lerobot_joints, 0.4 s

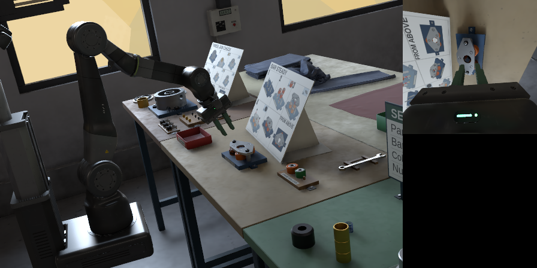R joints -16 15 100 -1 42 96, 519 60 137, 37 10 -92, -91 -16 -39, 24. Torso joints 411. Base. Camera 116 -1507 697, 18 93 -33, 95 -25 -17
{"j1.pos": -15.7, "j2.pos": 15.4, "j3.pos": 99.5, "j4.pos": -0.5, "j5.pos": 42.3, "j6.pos": 95.7, "grip.pos": 22, "t1.pos": 411.2, "forward.pos": 0.0, "left.pos": 0.0, "turn_left.pos": 0.0}

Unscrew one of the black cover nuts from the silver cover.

{"j1.pos": -10.8, "j2.pos": 28.6, "j3.pos": 82.0, "j4.pos": 0.0, "j5.pos": 65.7, "j6.pos": 120.4, "grip.pos": 22, "t1.pos": 411.1, "forward.pos": 0.0, "left.pos": 0.1, "turn_left.pos": 0.0}
